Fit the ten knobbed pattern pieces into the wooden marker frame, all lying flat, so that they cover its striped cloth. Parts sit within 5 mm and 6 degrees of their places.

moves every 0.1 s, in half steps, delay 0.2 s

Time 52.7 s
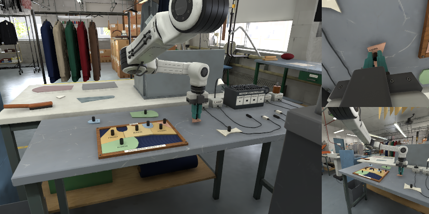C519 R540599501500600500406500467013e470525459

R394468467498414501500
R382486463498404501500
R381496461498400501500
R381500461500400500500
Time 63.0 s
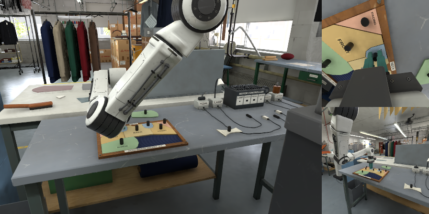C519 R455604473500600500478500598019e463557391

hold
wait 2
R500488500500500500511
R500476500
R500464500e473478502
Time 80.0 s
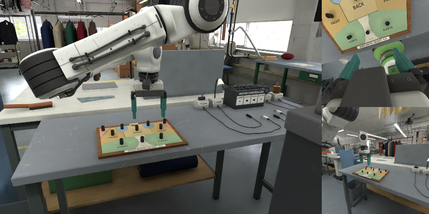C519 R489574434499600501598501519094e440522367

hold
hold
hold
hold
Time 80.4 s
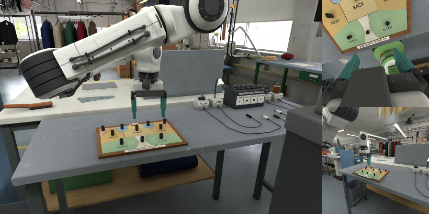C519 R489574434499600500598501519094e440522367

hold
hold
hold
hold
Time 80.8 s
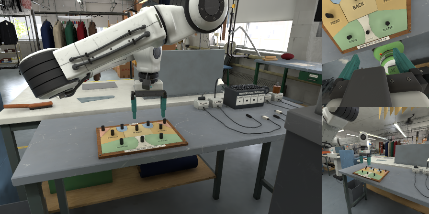C519 R489574434499600500598501519094e440522367

done
